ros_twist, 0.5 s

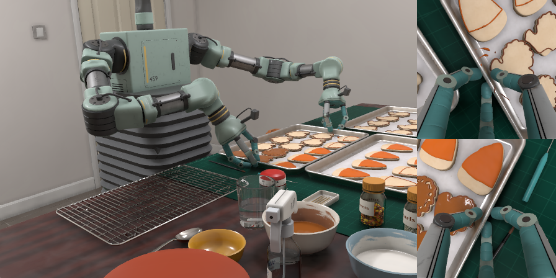R 552 -57 24, 40 36 -84, 0 -92 -39, 16, tips 0 -16 147, 14 8 147, -14 8 146. L 551 399 24, 26 -40 -88, 0 -91 41, 16, tips 0 16 147, 14 -8 147, -14 -8 147. Camera 1287 -939 397, -69 67 -25, 71 71 -6

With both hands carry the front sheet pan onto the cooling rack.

right_twist: {linear: {x: 0.000, y: 0.000, z: 0.000}, angular: {x: 0.00, y: 0.00, z: 0.00}}
right_gripper: {position: 0.003}
right_thumb: {thumb_x: 0.000, thumb_y: 0.001, thumb_z: 0.001}
right_index: {index_x: -0.013, index_y: -0.007, index_z: 0.000}
right_middle: {middle_x: 0.013, middle_y: -0.007, middle_z: 0.000}
left_twist: {linear: {x: 0.000, y: 0.000, z: 0.000}, angular: {x: 0.00, y: 0.00, z: 0.00}}
left_gripper: {position: 0.000}
left_thumb: {thumb_x: 0.000, thumb_y: -0.002, thumb_z: -0.001}
left_index: {index_x: -0.015, index_y: 0.008, index_z: -0.001}
left_middle: {middle_x: 0.013, middle_y: 0.008, middle_z: 0.000}
